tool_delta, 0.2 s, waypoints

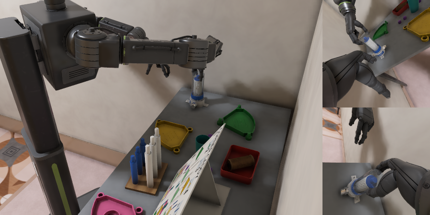R 149 658 1239, 1 100 -2, -31 2 95, 50, tips 14 8 105, 20 71 105, 5 71 105, -8 33 50, -18 33 45. L -40 678 1307, 0 100 0, -96 0 27, 81, tips 13 11 103, 20 -88 105, 5 -90 105, -9 -34 55, -19 -34 49. Base. Camera 810, -2 55 83, 100 3 0

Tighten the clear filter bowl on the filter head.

R501500501498501555485t500518497i499489499m499490499r500500498l500500498 L500499500500500500500t500500501i500498500m500500501r500500499l501500499
